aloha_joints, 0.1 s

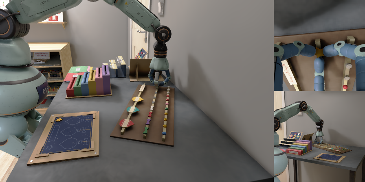R joints 8 53 65 2 54 49, 611 -92 19, 0 0 -100, 52 -85 0, 15, tips 0 -15 132, 14 8 133, -13 8 132. Torso joints 257. Base. Camera 349 -848 336, 18 90 -40, 98 -19 2
[0.144, 0.926, 1.128, 0.029, 0.939, 0.861, 0.10, 0.000, -0.015, 0.132, 0.014, 0.008, 0.133, -0.013, 0.008, 0.132, 0.257, 0.000, 0.000, 0.000]

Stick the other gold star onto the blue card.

[0.144, 0.922, 1.129, 0.029, 0.942, 0.861, 0.00, 0.000, -0.014, 0.131, 0.010, 0.006, 0.130, -0.010, 0.006, 0.130, 0.257, 0.000, 0.000, 0.000]
